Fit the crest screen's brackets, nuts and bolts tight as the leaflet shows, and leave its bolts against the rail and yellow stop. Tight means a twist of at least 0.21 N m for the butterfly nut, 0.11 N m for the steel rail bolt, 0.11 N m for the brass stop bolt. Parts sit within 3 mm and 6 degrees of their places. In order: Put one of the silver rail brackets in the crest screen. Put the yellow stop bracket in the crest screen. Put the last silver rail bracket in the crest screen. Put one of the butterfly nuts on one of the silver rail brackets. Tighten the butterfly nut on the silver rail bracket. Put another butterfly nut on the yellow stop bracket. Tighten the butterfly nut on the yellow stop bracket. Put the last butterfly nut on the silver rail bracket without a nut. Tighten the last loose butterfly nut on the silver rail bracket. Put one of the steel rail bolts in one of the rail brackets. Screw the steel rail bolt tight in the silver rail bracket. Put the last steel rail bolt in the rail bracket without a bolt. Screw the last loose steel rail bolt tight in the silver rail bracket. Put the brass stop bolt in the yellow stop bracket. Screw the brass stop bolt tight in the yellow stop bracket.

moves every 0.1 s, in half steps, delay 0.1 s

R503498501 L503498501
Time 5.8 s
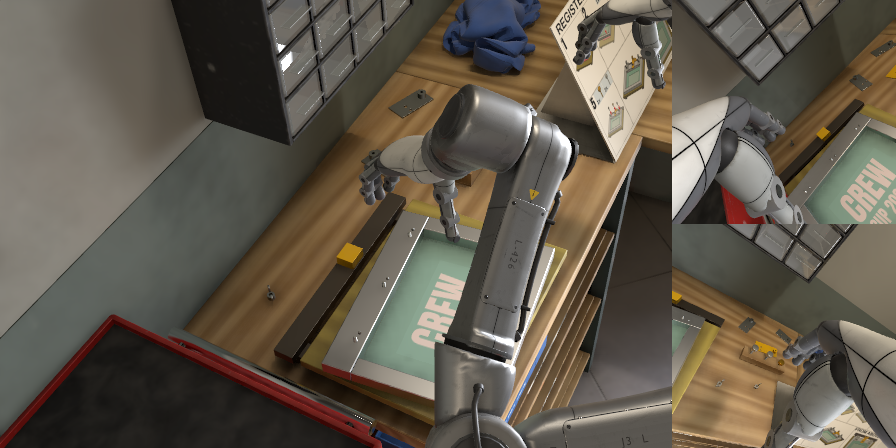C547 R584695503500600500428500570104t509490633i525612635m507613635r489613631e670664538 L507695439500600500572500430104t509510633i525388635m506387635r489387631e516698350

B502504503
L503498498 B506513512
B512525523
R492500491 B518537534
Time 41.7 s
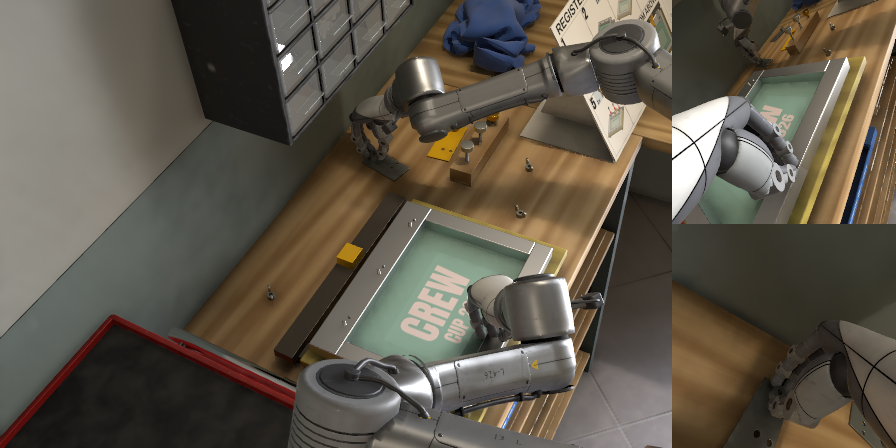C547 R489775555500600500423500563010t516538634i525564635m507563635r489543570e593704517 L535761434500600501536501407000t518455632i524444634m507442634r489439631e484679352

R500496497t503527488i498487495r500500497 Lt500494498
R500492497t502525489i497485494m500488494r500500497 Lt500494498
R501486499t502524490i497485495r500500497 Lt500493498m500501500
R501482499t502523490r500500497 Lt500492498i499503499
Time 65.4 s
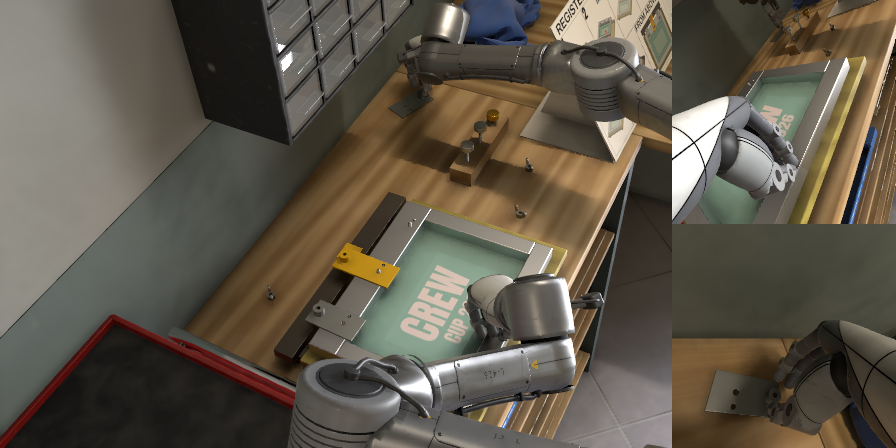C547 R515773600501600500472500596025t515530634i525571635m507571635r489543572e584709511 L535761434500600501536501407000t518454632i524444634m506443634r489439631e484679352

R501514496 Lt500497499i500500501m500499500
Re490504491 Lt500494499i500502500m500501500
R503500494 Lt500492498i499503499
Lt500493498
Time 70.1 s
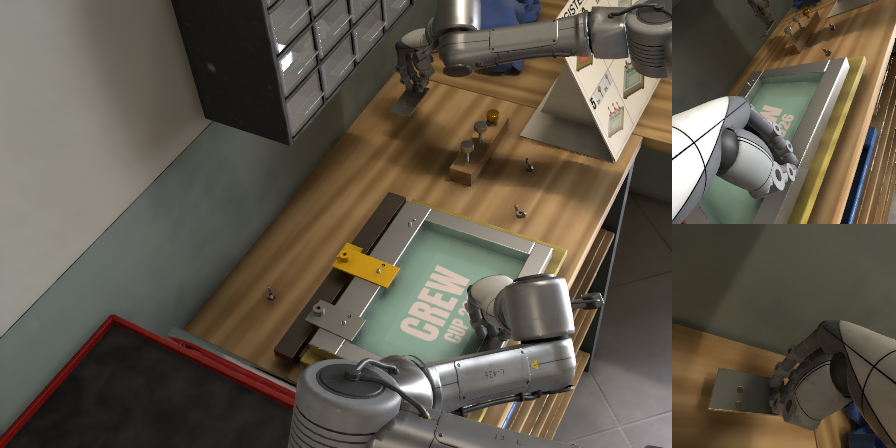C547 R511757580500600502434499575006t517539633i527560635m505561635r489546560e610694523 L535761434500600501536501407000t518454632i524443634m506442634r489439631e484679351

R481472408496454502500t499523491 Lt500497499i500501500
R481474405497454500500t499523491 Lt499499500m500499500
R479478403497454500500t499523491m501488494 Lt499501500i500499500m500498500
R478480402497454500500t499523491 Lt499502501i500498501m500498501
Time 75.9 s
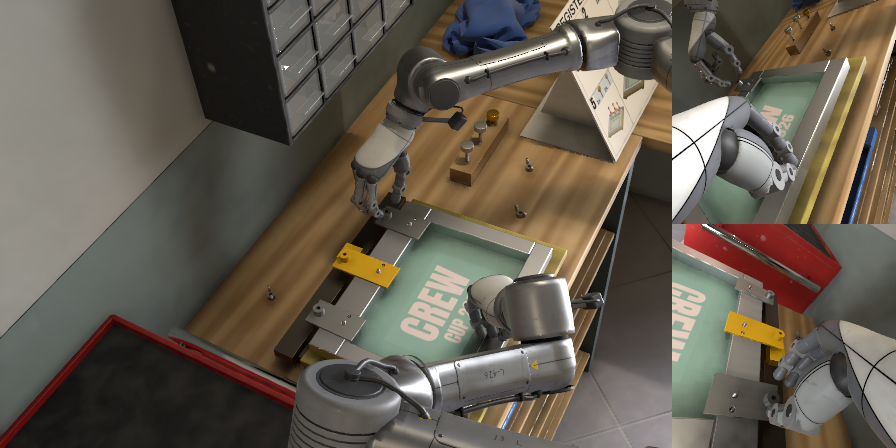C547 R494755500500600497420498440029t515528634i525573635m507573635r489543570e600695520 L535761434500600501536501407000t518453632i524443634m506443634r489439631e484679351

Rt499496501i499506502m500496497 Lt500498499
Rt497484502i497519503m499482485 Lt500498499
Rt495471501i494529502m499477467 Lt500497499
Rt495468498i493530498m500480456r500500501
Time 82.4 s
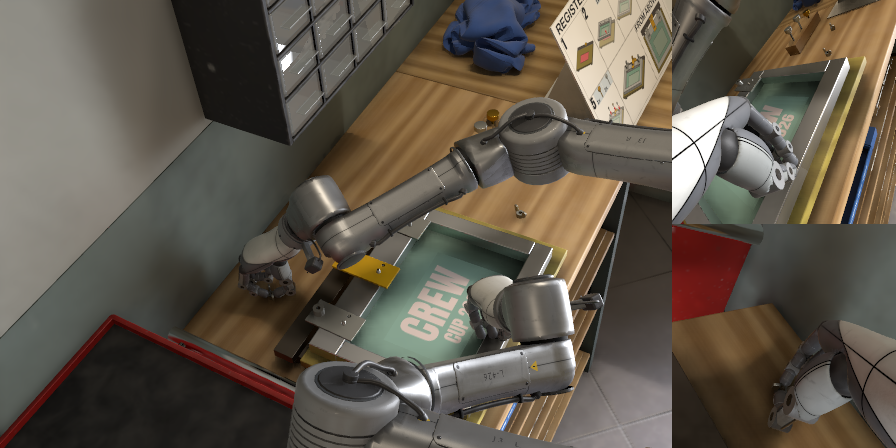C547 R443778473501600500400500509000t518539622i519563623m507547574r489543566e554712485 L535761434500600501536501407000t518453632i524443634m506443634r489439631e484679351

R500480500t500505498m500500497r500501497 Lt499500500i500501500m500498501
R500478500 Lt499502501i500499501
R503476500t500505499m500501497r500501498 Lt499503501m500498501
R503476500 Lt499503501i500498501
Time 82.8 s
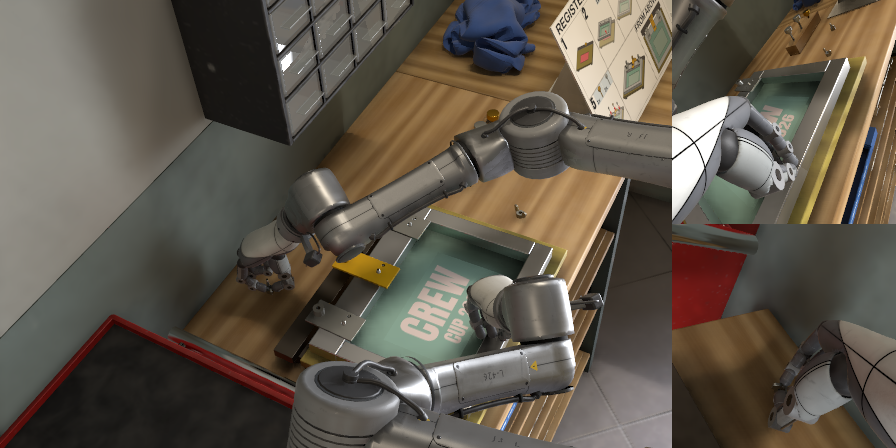C547 R443773473500600500400500509000t518539622i519563623m507547571r489544563e555710487 L535761434500600501536501407000t518453632i524444634m506442634r489439631e484679351

R501480499r500501499
R500486500 Lt499503501
Lt499502501
Lt499500500i500499500
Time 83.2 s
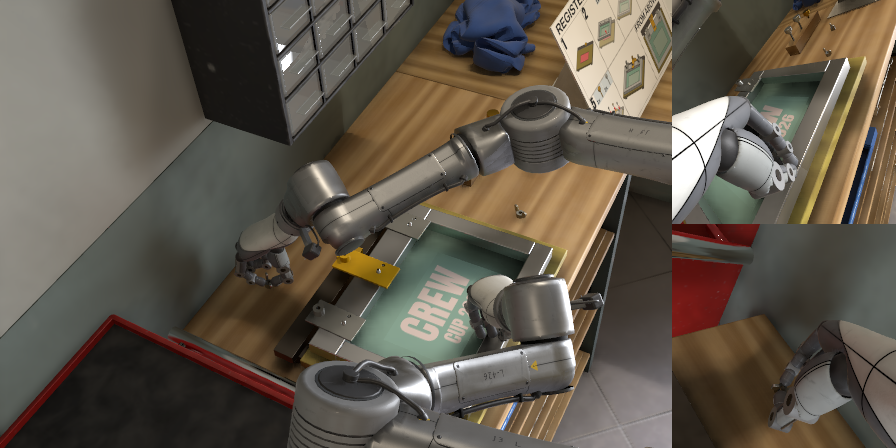C547 R442770473500600500400500509001t518539623i519563623m507548569r489545562e555708487 L535761434500600501536501407000t518454632i524444634m506442634r489439631e484679352

Lt499500500
R501500499 Lt499500500m500499500
Lt500497499i500502500m501500500
Lt500492498i499504499m500502500
Lt500490496i499506498
R501498499 Lt500490497i499505499
Lt500494498i499503499
Lt500497499i500502500m500499500
Lt499499500i499500500m500498501
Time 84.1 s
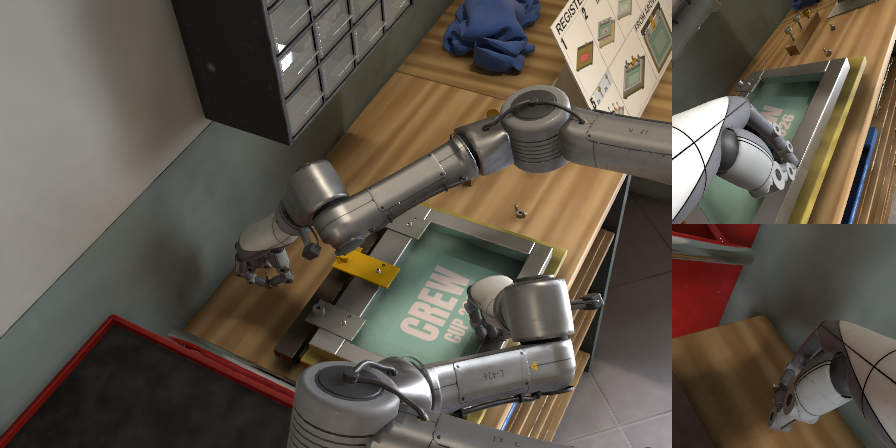C547 R442770473501600500400500509001t518539623i519563623m507548569r489545562e554708487 L535761434500600501536501407000t518453632i524443634m506443634r489439631e484679351

R504498498 Lt499502501i500499501m500497501
R510486495500510500500 Lt499503501i500498501
R518472489500524500500t500506498i500496499 Lt499504501
R534454477499542499500e508480515 Li501497501
R550442465500556497500
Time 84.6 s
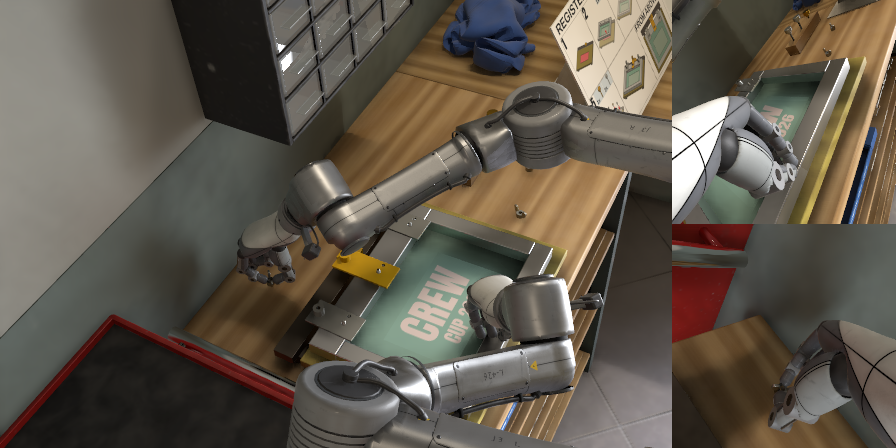C547 R445766471501600500402501521001t518539623i519563624m507548569r489545562e557706490 L535761434500600501536501407000t518454632i524444634m506442634r489439631e484679352

R564442455500564497500 Lt499500501i500499501
R575450446500566497500 Lt500496499i500501500m501500500
R580468437500568497500e486494485 Lt500494498i499502499m500501500
R580486432500568497500e477506472 Lt500496499
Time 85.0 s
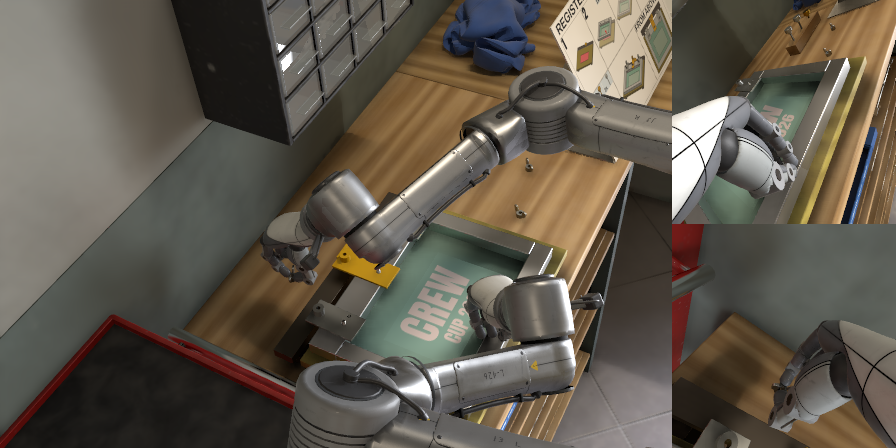C547 R458756463500600499419501558000t518539622i519564624m507548569r489545562e558704492 L535761434500600501536501407000t518453632i524443634m506442634r489439631e484679352

R571506429500566497500e466518457 Lt499499500i500501500m500499501
R561522431503562497500e462518447 Lt499500500i500501500
R542526447503548497500e465502452 Lt499500500
R525522463503532497500e472492462 Lt499501501i500500501
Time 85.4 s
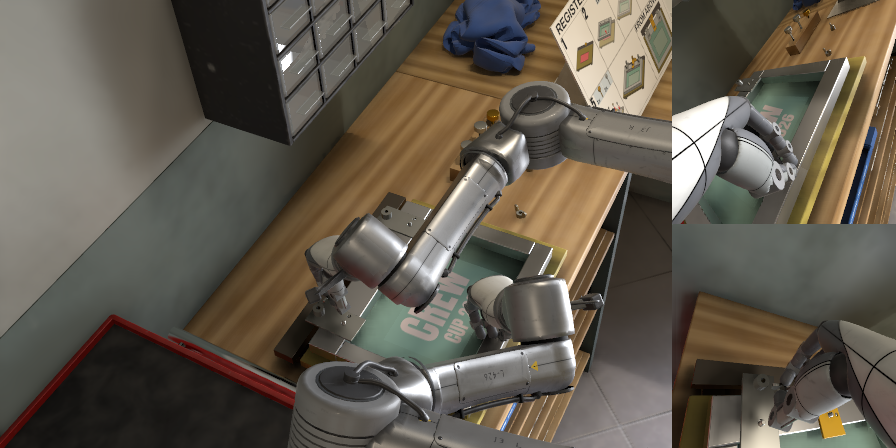C547 R474757447498600499459500591000t518539622i519563624m507548569r489545562e551706483 L535761434500600501536501407000t518453632i524443634m506443634r489439631e484679352

R513514482501518496500e482492476 Lt499501501
R505506494e491492489
Re497496497 Lt499502501i500498501
Lt499503501m500498501
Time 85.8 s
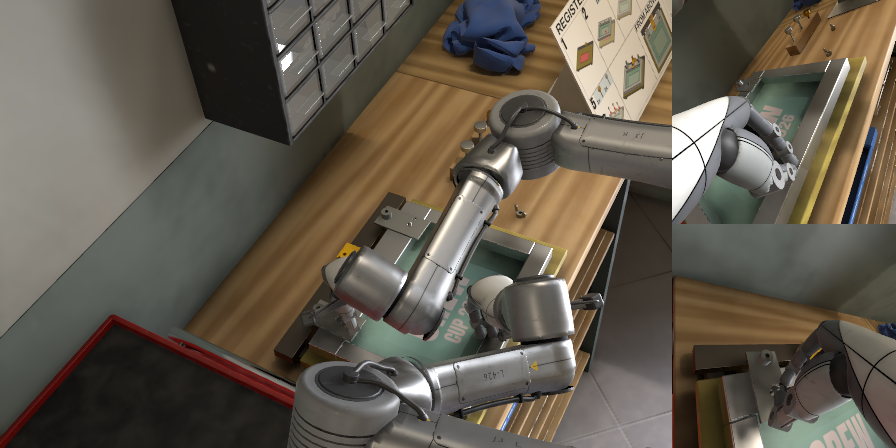C547 R476759444500600500470500595000t518539622i519563624m507548569r489545562e549705481 L535761434500600501536501407000t518453633i524444634m506442634r489439631e484679352

Lt499504501i501497501
Lt499505501
R499502499e497488497 Lm500497501
R499504499e494482495
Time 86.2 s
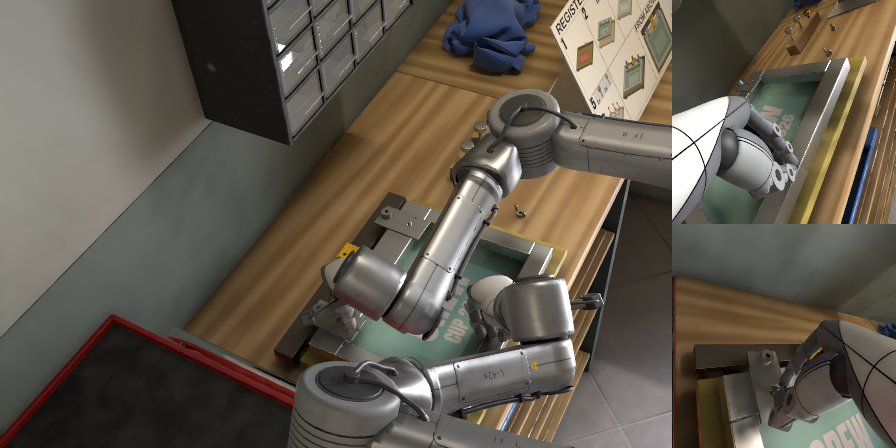C547 R476760444500600500470500595000t518539622i519563624m507548569r489545562e549704480 L535761434500600501536501407000t518454632i524444634m506442634r489439631e484679352

R499506499e494484495 Lt499502501i500498501m500498501
R501506499t500505498i501495498e496482499 Lt500498500i500499500m500499500
R500506500e497482500 Lt500496499i500501500m501500500
R501506501t500504498e496488496 Lt500496499
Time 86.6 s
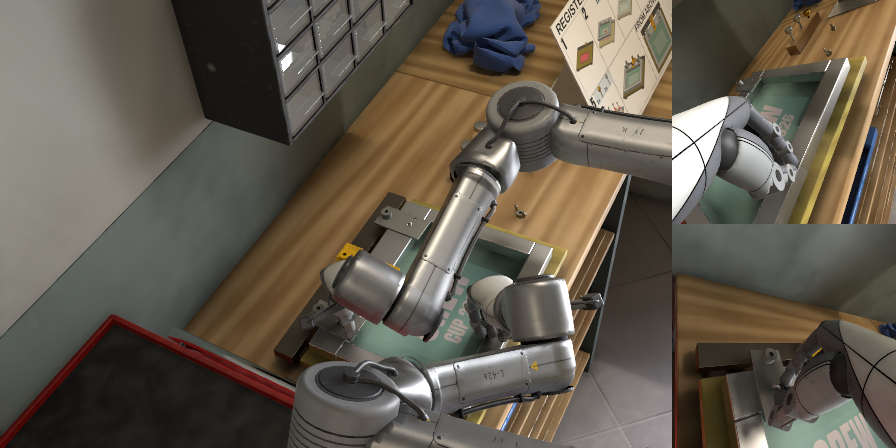C547 R476761444500600500470500595000t518540622i519564624m507548569r489545562e548699480 L535761434500600501536501407000t518454632i524443634m506441634r489439631e484679351

Rt500503499e497488497 Lt500497499m500501500
Lt500497499i500501500m499500500
Lt499499500i500499500
Lt499500500
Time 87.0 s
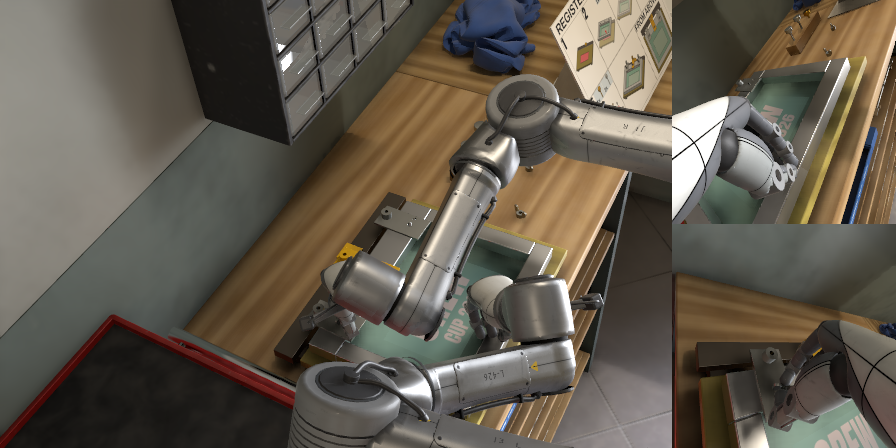C547 R476761444500600500470500595000t518540621i519564624m507548569r489545562e548698480 L535761434500600501536501407000t518454632i524443634m506442634r489439631e484679351

Lm500499501
Rt500503499i501496498 Lt499499500
Rt500501500i500499500 Lt500496499i499502500m501500500
Rt500499500i500501500 Lt500494498i499503499m500501500
R501498499 Lt500495498
R500492500t500499500i500501500 Lt500496499i500502500
R500480500t500499500i500501500e497476497 Lt500497499m500499500
R501472501t499497500i499503500e494454497 Lt500497499i500501500
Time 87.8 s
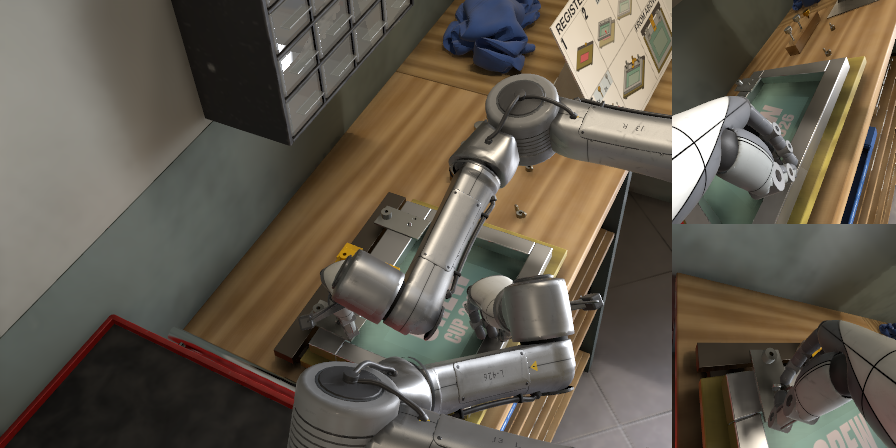C547 R476759444500600500470500595002t518538621i519565624m507548569r489545562e548695480 L535761434500600501536501407000t518454632i524444634m506443634r489439631e484679352

R503470500500494500500t499493500i499506499m500499504r500499503e497458503 Lt500498500
R504474501500488500500t498490500i499509499m500500506r500499506 Lt499499500i500499500m500499501
R506476505500474500500t498488501i499510500m500500507r500499506 Lt500497500i500501500
R512488508500458500500t498487501i499511500m500500506r500499505 Lt499498499
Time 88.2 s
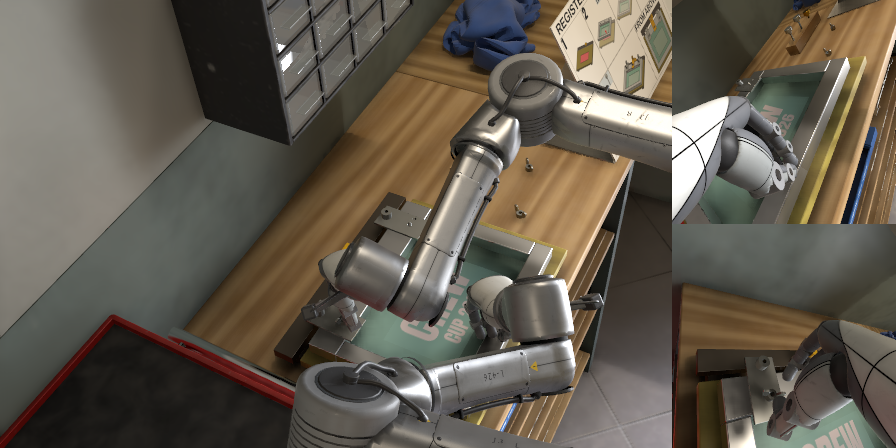C547 R476754444500600500460500592016t516529622i517575623m507548575r489544567e549688483 L535761434500600501536501407000t518454632i524443634m506442634r489439631e484679351

R513494509500446500500t498488503i499510502m500499505r500499504 Lt499499499
R513498509500438500500t497488506i499511506 Lt499500500i500500501
R513498509499436499500t497485509i500511509 Lt499500501
R516498509497436500500t497488508i500510509 Lt500497499i500501500m500499500
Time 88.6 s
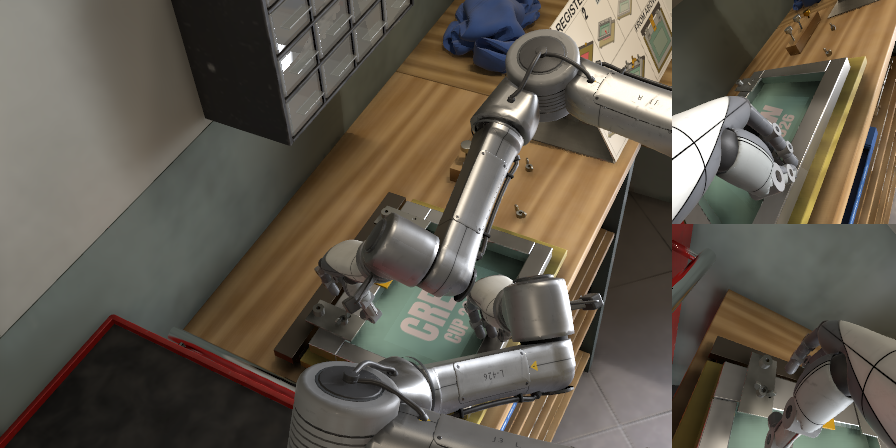C547 R479753446501600501425500566039t513513628i516589630m507547580r489543571e558687494 L535761434500600501536501407000t518454632i524444634m506442634r489439631e484679351

R516498509499436501500t498490505i500508505 Lt500497499
R515500511499436501500t499492502i500508502 Lt499500500i500499500m500499500
R513498509497436500500t499496501i500506501 Lt499501501i500498501
R513498509497436500500 Lt499499500i500499500
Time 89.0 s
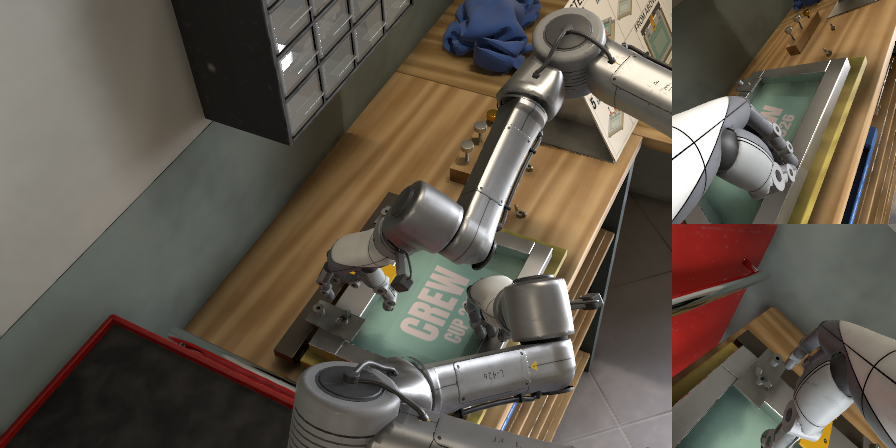C547 R482753448500600501403500524056t511501634i516600635m507547580r489543571e569686504 L535761434500600501536501407000t518454632i524444634m506442634r489439631e484679351

R513498509497438500500e544484532 Lt500498499
R513498509497444500500e535478524 Lt499499500
R509498508499456501500t500499500 Lt499498499i500501500
R506500505499470501500 Lt500494498i499503499m500501500
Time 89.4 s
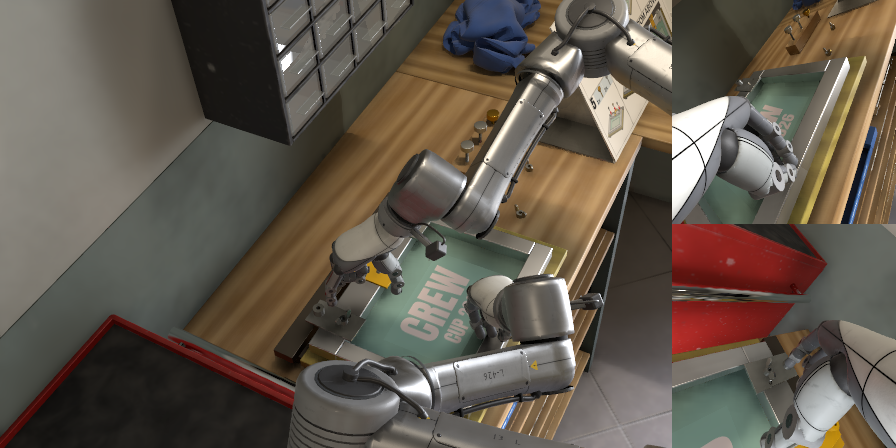C547 R485752450500600500401500483057t511501634i516601636m507547580r489543571e577682509 L535761434500600501536501407000t518454632i524443634m506441634r489439631e484679352

R501500501499484499500 Lt500491497i499504499m500502500
Lt500490497i499505499
Lt500490497
Lt500492498i499504499
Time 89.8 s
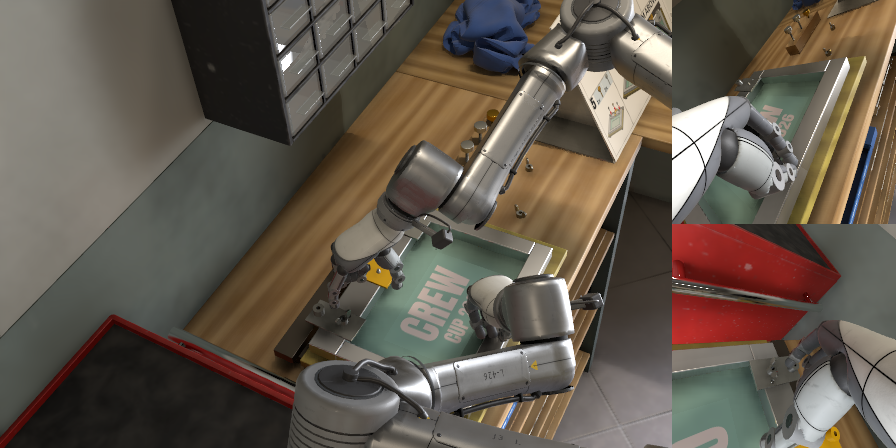C547 R485752450500600500403500476057t510501634i516601636m507547580r489543571e578681510 L535761434500600501536501407000t518454632i524444634m506443634r489439631e484679352

Lt500496498i500502499m500499500
Lt499499500i500500499
Lt499501500i500499500m500498500
R501500501 Lt499501501i500499501m500498501
Lt499498499i500501500m500499500
R500500500 Lt500495498i499503499m500501500
Lt500495498
Lt500493498
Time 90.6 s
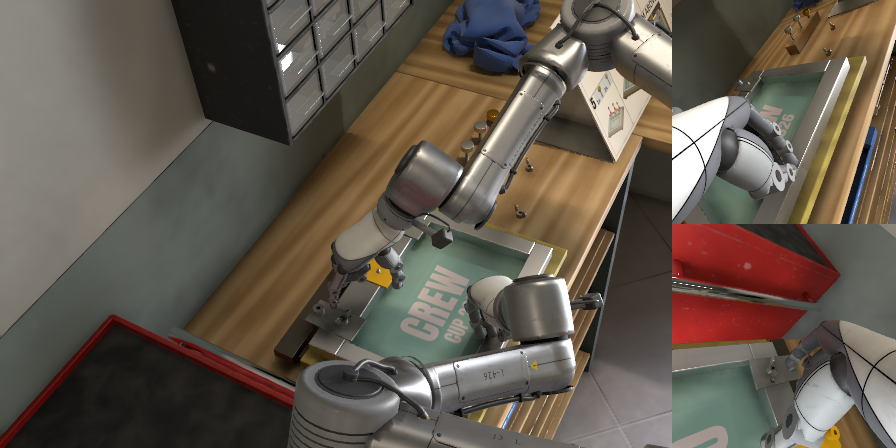C547 R485752450500600500403500477057t510501634i516601636m507547580r489543571e578681510 L535761434500600501536501407000t518454632i524443633m506443634r489439631e484679352

R504504501 Lt500490497i499505499m500501500
R510512504501502501500 Lt500490497
R510518504 Lt500492497
R507520501 Lt500495498i500503499m500499500
R508516500 Lt500498500i500501500
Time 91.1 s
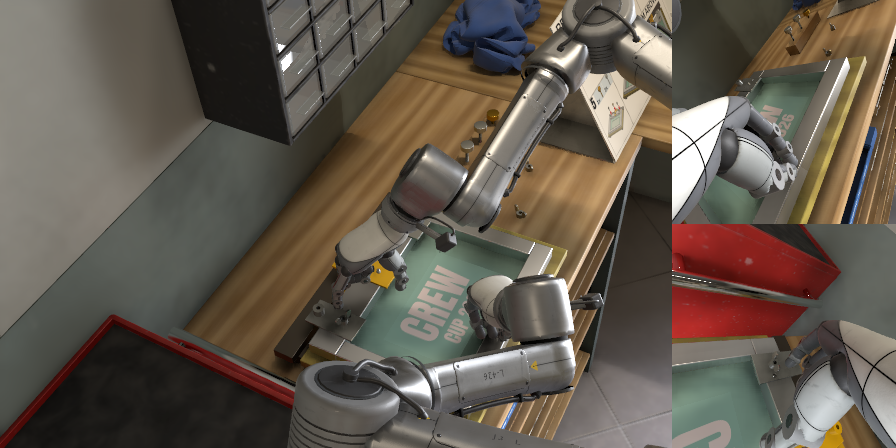C547 R486755451500600500403500478057t510501634i516601636m507547580r489543571e579684511 L535761434500600501536501407000t518454632i524444634m506443634r489439631e484679352

R520506499 Lt499500500i500499500m500498501
R525500493 Lt499501501
R523500483 Lt499502501i500498501m500498501
R517500475i501497500 Lt499501501i500499501m500499501
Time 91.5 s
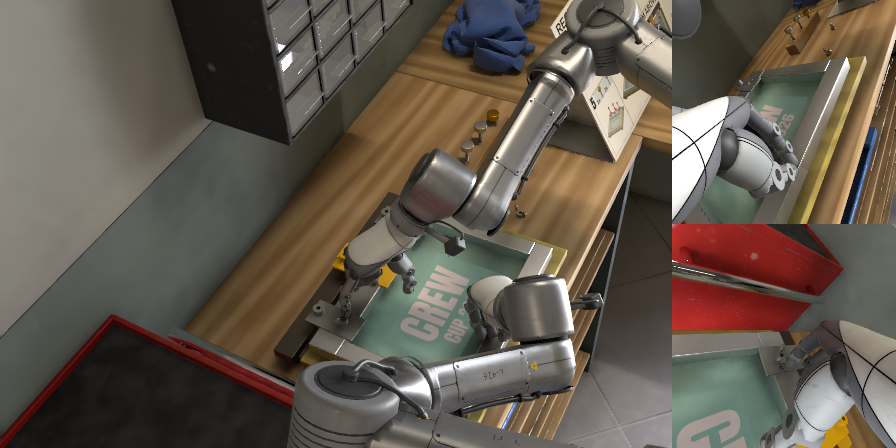C547 R490757450499600500403499478059t510501634i515604635m507547580r489543571e581685512 L535761434500600501536501407000t518454632i524443634m506442634r489439631e484679352

R507500468 Lt499500500i500500501
R494500468i502497500 Lt499500500
R483500471i502499500 Lt499502501i501499501
R475498480 Lt499502501i501497501m500498501
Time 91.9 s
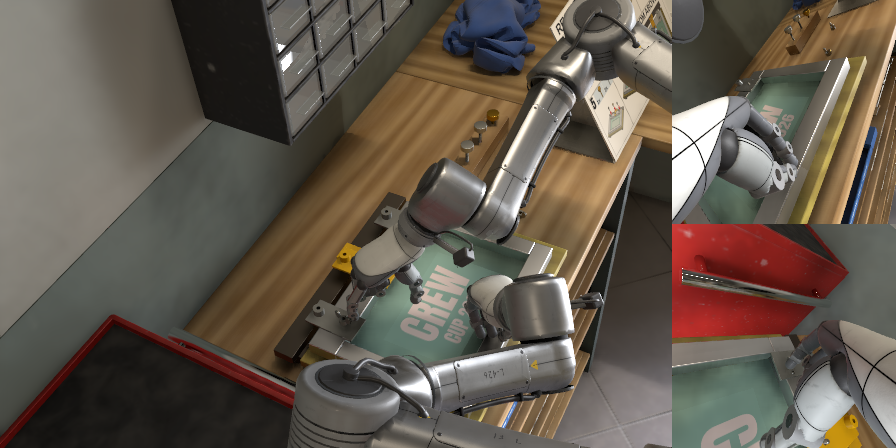C547 R491757444500600500402500478056t510500634i516598635m507547580r489543571e578687510 L535761434500600501536501407000t518454633i524444634m506442634r489439631e484679352

R470498492i501503500 Lt499503501
R471500506i501505500 Lt499504501
R475500516i501508500e491488495
R483500525i500508500e500490500
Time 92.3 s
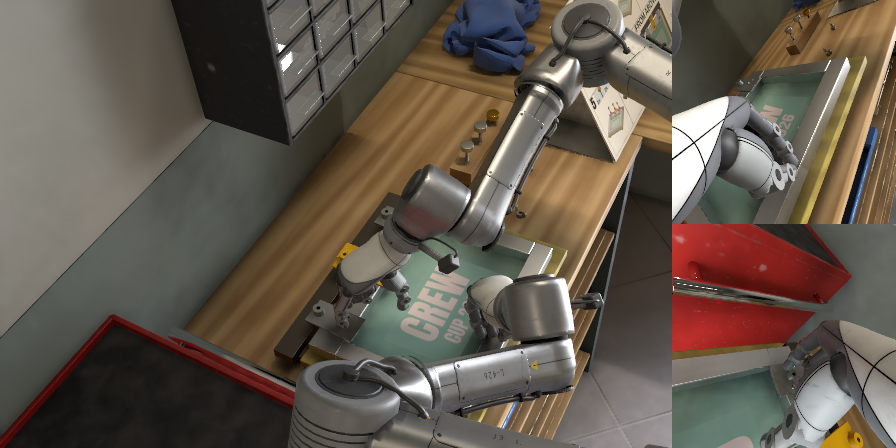C547 R485757444500600500403500477055t510500634i518597636m507547580r489543571e574686508 L535761434500600501536501407000t518454632i524444634m506442634r489439631e484679352

R495498530i499507499 Lt499501501i500498501
R507500531i498505499 Lt499499500i500499500m500499500
R516500527i497502499 Lt500498500i500501500
R524500519 Lt499499500i500500501
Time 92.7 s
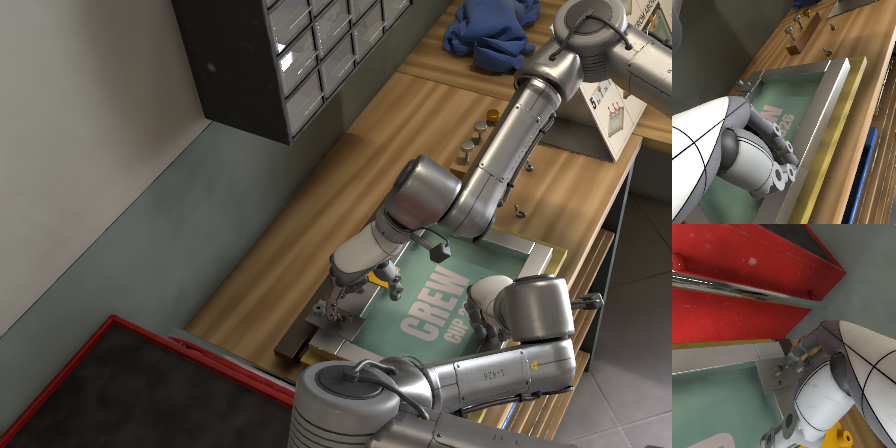C547 R485757449500600500403500477060t510500634i518606635m507547580r489543571e577685510 L535761434500600501536501407000t518454632i524443634m506442634r489439631e484679352

R530500508i497497500 Lt499498499i500501500
R531500495i498494501 Lt499498500
R527500484i498492501 Lt499500500i500499500
R518500473i500490502 Lt499499500
